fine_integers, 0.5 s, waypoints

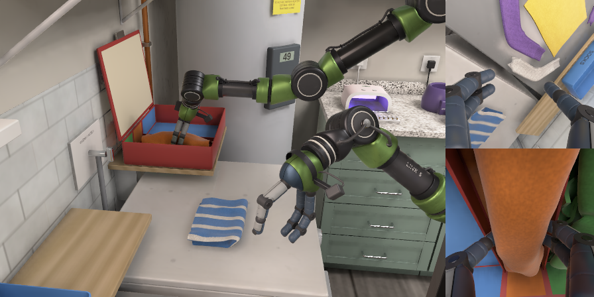R 793 -295 83, 31 1 -95, -2 100 0, 51, tips 0 -34 146, 12 33 146, -12 33 147. L 463 324 194, 36 31 -88, 68 56 47, 69, tips 0 43 145, 12 -42 147, -12 -43 147. Base. Camera 488 916 628, 11 -90 -42, -99 -13 1
79289,-29533,8347,-207,28265,90,5052,0,-3428,14573,1152,3335,14648,-1152,3332,14684,46293,32353,19434,12141,25943,6539,6880,0,4335,14547,1152,-4236,14677,-1152,-4275,14701,0,0,0

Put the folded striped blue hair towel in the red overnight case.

79162,-29636,10084,-206,28263,83,5646,0,-3801,14572,1151,3706,14650,-1152,3683,14683,46299,32379,19427,12138,25942,6528,6946,0,4326,14548,1151,-4274,14678,-1152,-4312,14702,-5,8,3
